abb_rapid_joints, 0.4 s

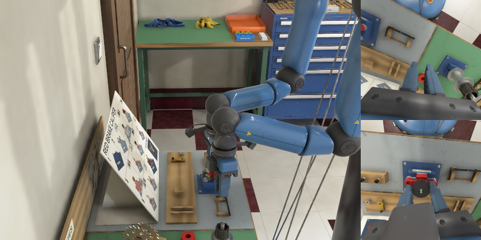R joints -32 5 90 0 -95 -163, 409 -15 83, 0 0 -100, -25 97 -1, 38. L joints -3 -3 109 0 -106 17, 412 201 141, 0 0 -100, -24 97 0, 19. Torso joints 836. Base. Camera 556 1164 881, -2 -88 -47, -100 3 -1
T_ROB_R: MoveAbsJ [-31.6,4.6,90.0,-0.3,-94.5,-163.1], vmax, fine, tool0;
T_ROB_R: g_MoveTo 38.5;
T_ROB_L: MoveAbsJ [-2.5,-3.2,109.2,0.0,-105.9,16.7], vmax, fine, tool0;
T_ROB_L: g_MoveTo 18.8;
Set_torso [836.0];
Set_base [0.0,0.0,0.0];

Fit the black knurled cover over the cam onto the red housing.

T_ROB_R: MoveAbsJ [-31.6,4.7,89.1,-0.3,-93.7,-163.1], vmax, fine, tool0;
T_ROB_R: g_MoveTo 28.5;
Set_base [0.0,0.1,0.0];
